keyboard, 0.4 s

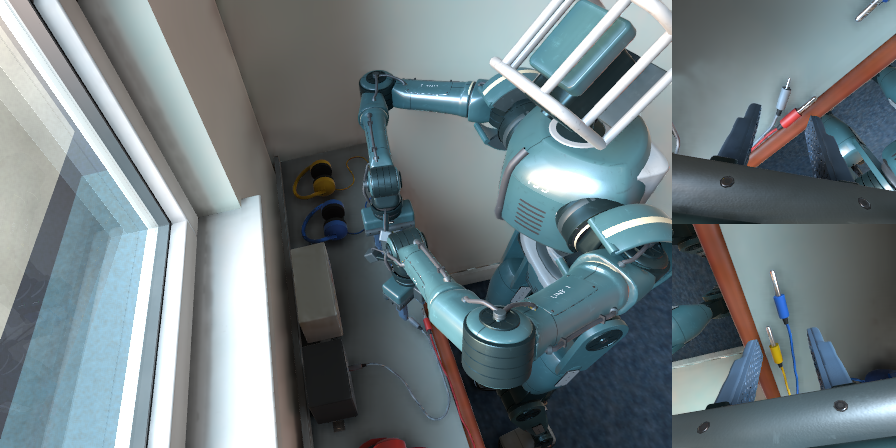R -15 901 723, -1 100 0, -99 -1 -14, 44. L 18 911 556, 1 100 0, 74 -1 67, 44. Base. Camera 986, -12 74 66, 99 16 0

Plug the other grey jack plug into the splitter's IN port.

R> d3 f9 s9 q1 L> d9 f6 w9 e4
